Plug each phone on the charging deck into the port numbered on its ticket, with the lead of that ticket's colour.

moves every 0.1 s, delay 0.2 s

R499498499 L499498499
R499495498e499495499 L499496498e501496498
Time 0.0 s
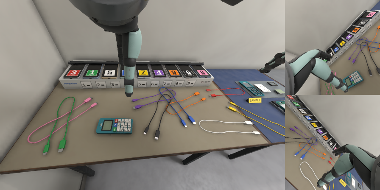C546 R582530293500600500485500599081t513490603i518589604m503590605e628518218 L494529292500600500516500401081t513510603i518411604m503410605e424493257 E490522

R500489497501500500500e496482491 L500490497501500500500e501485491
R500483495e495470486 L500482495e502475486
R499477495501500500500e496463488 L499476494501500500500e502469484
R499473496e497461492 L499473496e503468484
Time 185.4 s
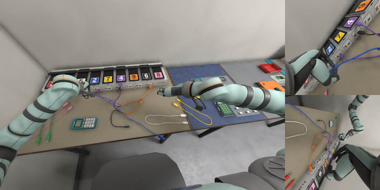C555 R530600326490571570401500486012t514522590i515557592m505536562e624560273 L427617333489599499512500401003t514475592i516456592m506462553e388593255 E491546

L479501496500504500500
L485500497500503500500
L491500498
L496499498
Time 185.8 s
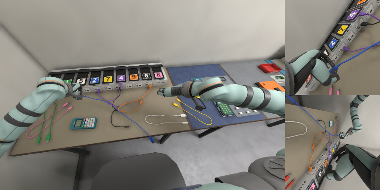C555 R530600326490571570401500486012t514522590i515557592m505536562e624560273 L416619331489599499506500400003t514475592i516456592m506462553e382590247 E491546

hold
L500499499
hold
hold
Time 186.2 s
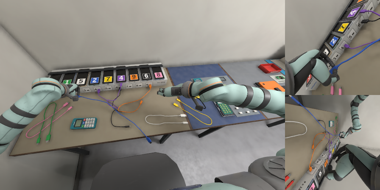C555 R530600326490571570401500486012t514522590i515557592m505536562e624560273 L413619331490599500505500400003t514475592i516456592m506462553e380589246 E491546

hold
hold
L501499499
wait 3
L496499499500504500500
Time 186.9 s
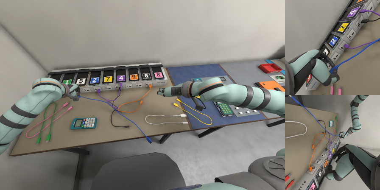C555 R530600326490571570401500486012t514522590i515557592m505536562e624560273 L414620331489599499505500400003t514475592i516456592m506462553e380589246 E491546

L491499500500508500500
L485499501500513500500
L480498501500518500500
L477498502500520500500
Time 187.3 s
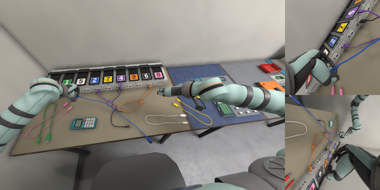C555 R530600326490571570401500486012t514522590i515557592m505536562e624560273 L412620331489599500499500400003t514475592i516456592m506462553e379588244 E491546

L477498502501520500500
L482498501501515500500
L489498500500510500500
L495498500500505500500
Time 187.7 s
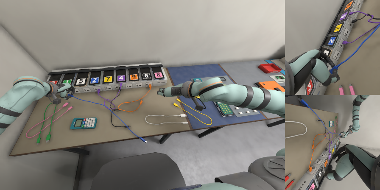C555 R530600326490571570401500486012t514522590i515557592m505536562e624560273 L403620333490599503471500404003t514475592i516456592m506462553e375583241 E491546

hold
hold
hold
R493499499t500497500i499503500 L503498499500504499500
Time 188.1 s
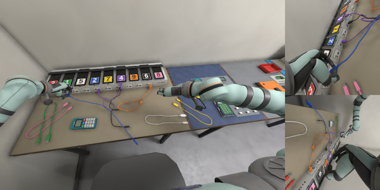C555 R530600326490571570401500486012t514522590i515557592m505536562e624560273 L400620333490599504462500407003t514475592i516456592m506462553e374582240 E491546

R485500499t500496500i499504500 L507498500500508498500
R473501500 L512498501499514496500
R462502500500500501500 L517498502498520494500
R452503500 L521498503497525492500
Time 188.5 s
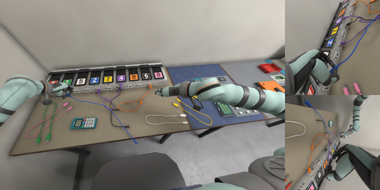C555 R527600327490571570401500486015t514520590i514559592m505536562e622563276 L401619333492600504457501410003t514475592i516456592m506462553e374582241 E491546

R445503499500500501500 L524498504496529492500
R443503499 L526498504495531492500
R443503499501500501500 L527498504494530492500
R443503498501500502500 L527497504493530493500
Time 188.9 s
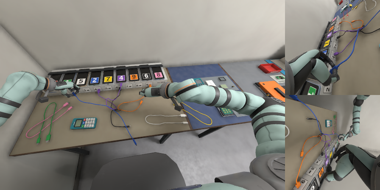C555 R507602327490571570401499487018t514518590i514561592m505536562e605579290 L410619334503600500427503431003t514475592i516456592m506462553e378583249 E491546

R443503498 L527497504493530495500
R443504499 L526498506493527496500
R443504499500500502500 L523500508494522497500
R444503499 L519503511496516499500
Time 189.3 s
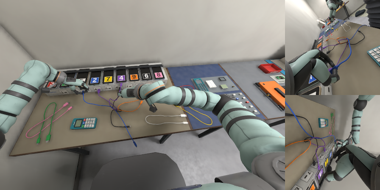C555 R482604327489570571401498487018t514518590i514561592m505536562e580588299 L422619336511599487405507471003t514475592i516456592m506462553e388581265 E491546

R444503500 L516505513497511500500
R447505502501500501500 L512506514498505500500
R453508504501500502500 L509505513
R463511509 L506504509
